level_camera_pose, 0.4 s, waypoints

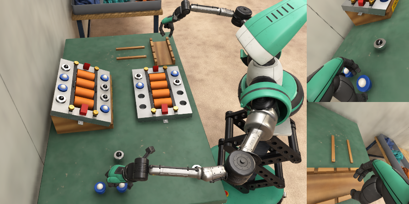R 80 921 1545, 0 100 0, -88 0 48, 27, tips 14 25 124, 24 68 126, 6 67 126, -10 40 65, -21 39 59. L -128 1013 582, 0 100 0, 88 0 -47, 55, tips 15 -11 124, 24 -82 125, 6 -82 125, -10 -40 66, -22 -39 60. Base. Camera 1061, 0 70 72, 100 0 0
R520730636500600500412500548027t500500500i500500500m500500500r500500500l500500500 L468753396500600500588500453055t500500500i500500500m500500500r500500500l500500500 B500500500

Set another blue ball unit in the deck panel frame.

Rl500500499 L468757396499600500589501454055r500500499
